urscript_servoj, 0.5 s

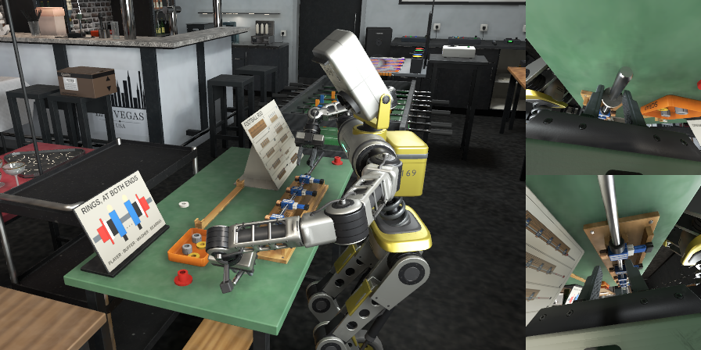R joints 74 133 -88 135 -47 64 93, 197 -339 100, 24 61 -76, -95 31 -5, 41. L joints 90 64 -104 76 133 -85 -105, 430 318 47, -22 -60 -77, 94 -35 0, 33. Torso joints 345. Base. Camera 391 1353 740, -1 -93 -38, -100 2 0
servoj([1.2898, 2.3227, -1.5367, 2.3498, -0.8237, 1.1178, 1.6295]) # right
rq_move(159) # right
servoj([1.5777, 1.1159, -1.8230, 1.3324, 2.3179, -1.4807, -1.8316]) # left
rq_move(177) # left
set_torso([0.345])
set_base([0.000, 0.000, 0.0000])

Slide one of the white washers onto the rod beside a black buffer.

servoj([1.1064, 1.7579, -0.9036, 2.4031, -1.2240, 1.2603, 2.2519]) # right
rq_move(111) # right
servoj([1.5730, 1.1284, -1.8066, 1.7183, 2.2547, -1.2413, -1.5363]) # left
rq_move(200) # left
set_base([0.000, 0.000, -0.0003])
